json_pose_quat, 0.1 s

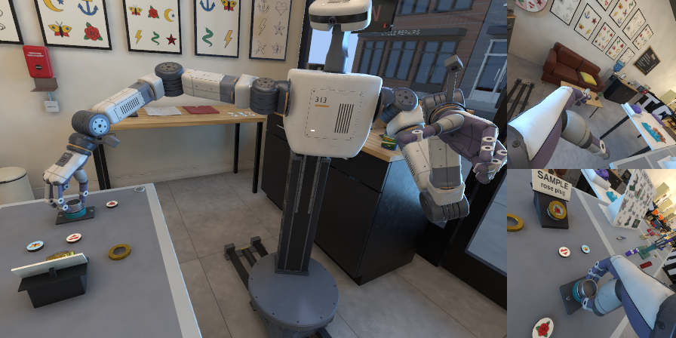R 387 -724 44, -1 0 -100, 93 -37 -1, 31, tips 14 23 124, 24 69 125, 6 69 125, -10 40 59, -21 41 54. L 560 68 328, 52 -80 -29, -84 -53 -4, 96, tips 15 12 123, 21 -106 124, 4 -106 125, -13 -107 122, -28 -104 102. Base. Camera 969 -234 449, -91 -1 -41, -4 100 7
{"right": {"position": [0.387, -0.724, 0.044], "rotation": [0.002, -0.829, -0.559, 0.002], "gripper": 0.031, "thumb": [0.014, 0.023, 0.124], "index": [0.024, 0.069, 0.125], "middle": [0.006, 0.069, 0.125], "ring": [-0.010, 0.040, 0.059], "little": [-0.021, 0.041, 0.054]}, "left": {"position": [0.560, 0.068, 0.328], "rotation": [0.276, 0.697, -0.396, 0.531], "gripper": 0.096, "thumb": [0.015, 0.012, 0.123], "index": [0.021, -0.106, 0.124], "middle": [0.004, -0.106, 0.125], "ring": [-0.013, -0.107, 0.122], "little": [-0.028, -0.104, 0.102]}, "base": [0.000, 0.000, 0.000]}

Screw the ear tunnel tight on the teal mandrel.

{"right": {"position": [0.388, -0.722, 0.045], "rotation": [0.002, -0.900, -0.436, 0.000], "gripper": 0.016, "thumb": [0.017, 0.038, 0.121], "index": [0.023, 0.060, 0.123], "middle": [0.006, 0.062, 0.122], "ring": [-0.010, 0.041, 0.058], "little": [-0.021, 0.041, 0.052]}}
